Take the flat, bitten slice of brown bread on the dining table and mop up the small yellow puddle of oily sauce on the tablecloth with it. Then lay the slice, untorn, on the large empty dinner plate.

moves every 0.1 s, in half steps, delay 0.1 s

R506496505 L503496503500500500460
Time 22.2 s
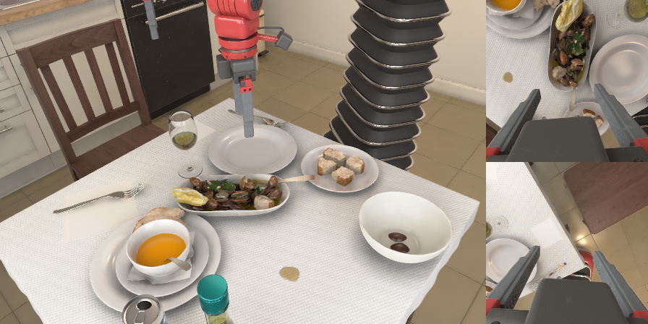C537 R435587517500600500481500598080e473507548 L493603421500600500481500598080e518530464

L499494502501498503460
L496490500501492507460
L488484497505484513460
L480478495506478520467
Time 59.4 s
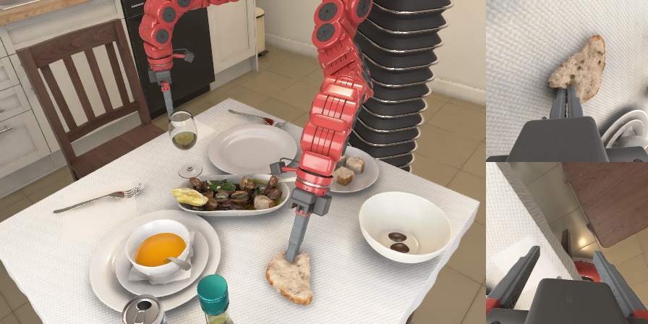C537 R435648518500600500481500598080e473568548 L512656378471587459451450429002e553603451

L502496521
L507496519
L513498515
L518498513
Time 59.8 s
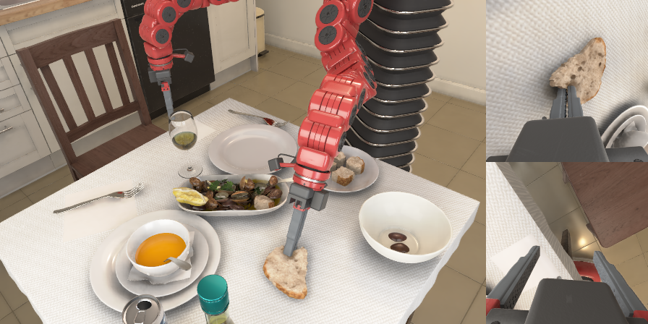C537 R435648518500600500481500598080e473568548 L512656381471587459450450429002e555604453

L519496506
L520496500
L518496495
L514498489
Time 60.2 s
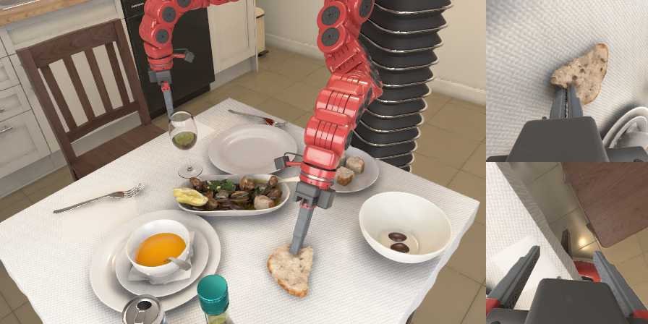C537 R435648518500600500481500598080e473568548 L516656382471587459451450429002e558605453

L509496484
L501496483
L496496485
L491496487
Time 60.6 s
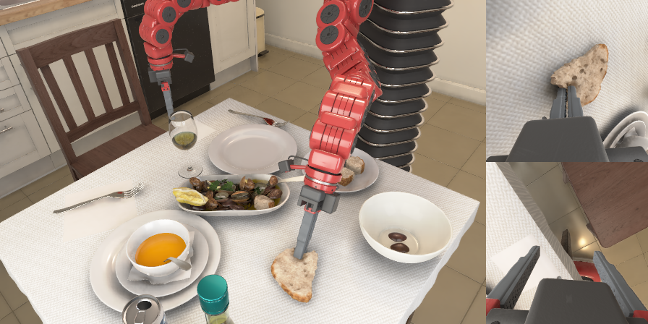C537 R435648518500600500481500598080e473568548 L517656379471587459451450429002e558604452

L485496493
L483496499
L482498505
L485496509
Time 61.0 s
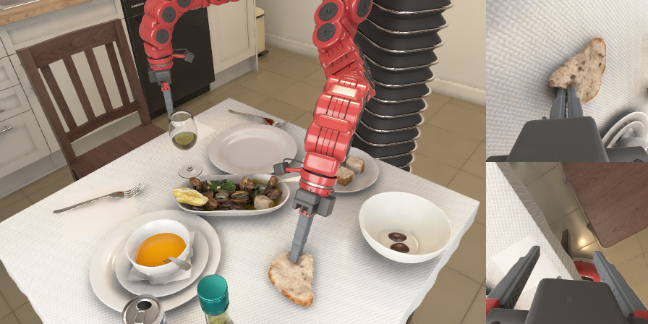C537 R435648518500600500481500598080e473568548 L514656377471587459450450429002e554603451

L489496515
L494496519
L502498521
L506496520
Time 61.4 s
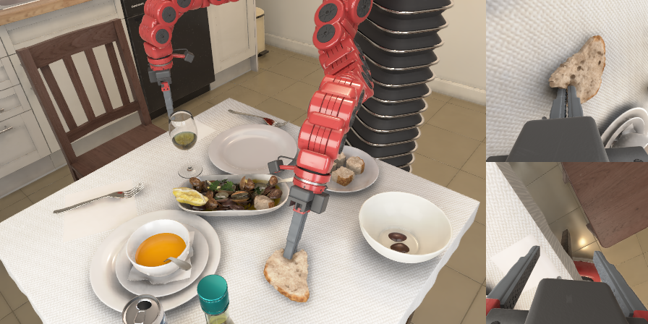C537 R435648518500600500481500598080e473568548 L512656380471587459451450429002e553603452

L512496517
L517496512
L520498505
L520498500
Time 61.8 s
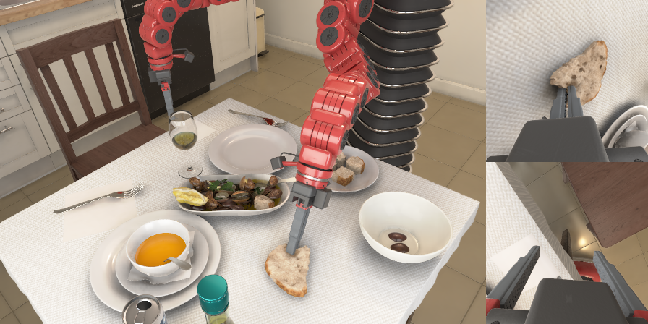C537 R435648518500600500481500598080e473568548 L514655382471587459451450429002e557605453

L518498495
L516496490
L509496484
L503496484
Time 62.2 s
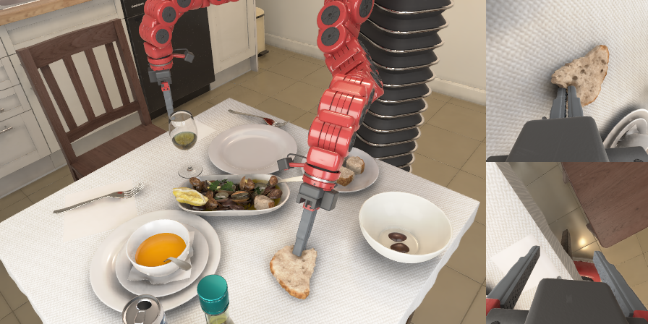C537 R435648518500600500481500598080e473568548 L517656381471587459451450429002e559605453

L494496484
L490496489
L486496496
L487496505
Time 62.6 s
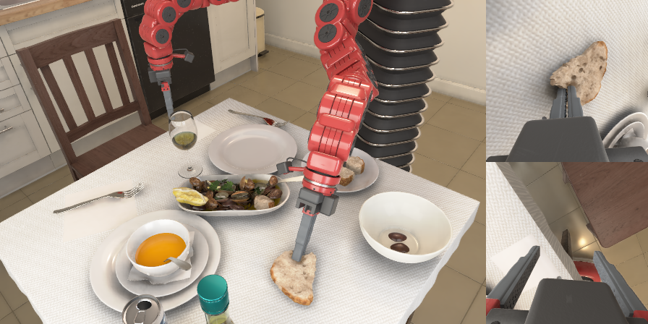C537 R435648518500600500481500598080e473568548 L515656378471587459451450429002e555603451

L490496508
L492496512
L499498511
L504494511
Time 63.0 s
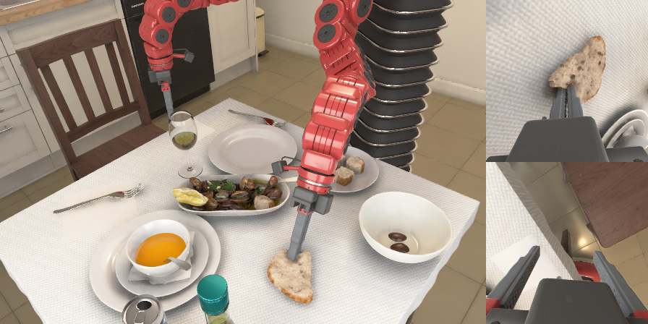C537 R435648518500600500481500598080e473568548 L513656379471587459451450429002e554603451

L503480503
L500460496
L494442489
L491432485
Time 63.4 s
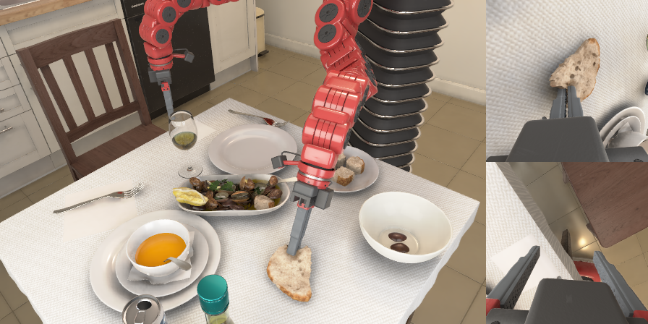C537 R435648518500600500481500598080e473568548 L513651379471587459451450429002e555602451

L486420478
L480410471
L476408467
L475410464
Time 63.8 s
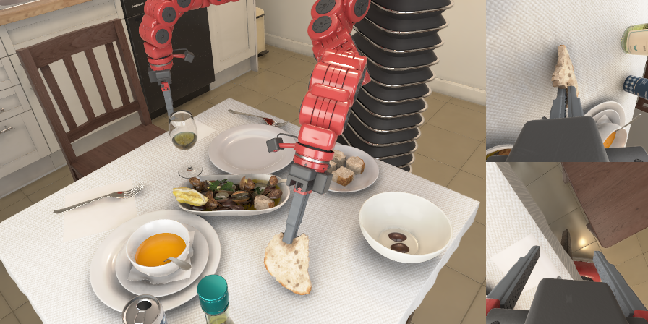C537 R435648518500600500481500598080e473568548 L510637374471587459451450429002e549592448

L480424471
L487448481
L496470489
hold
